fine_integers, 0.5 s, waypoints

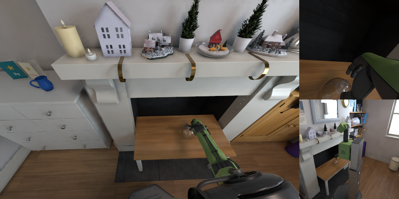R 506 -483 138, 22 2 -98, 66 -74 14, 46, tips 15 16 124, 24 77 125, 6 77 125, -10 40 66. Base. Head -14 45. Camera 129 -21 935, 69 -17 -70, -25 -97 0
50624,-48290,13798,28495,11145,3279,4594,1481,1624,12426,2398,7722,12537,642,7714,12542,-976,4046,6563,0,0,0,-2490,7811

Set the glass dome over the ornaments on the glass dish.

50976,-48291,11281,28398,11488,3312,4613,1491,1602,12426,2396,7733,12537,640,7719,12538,-976,4065,6529,-3,0,-2,-2476,7793
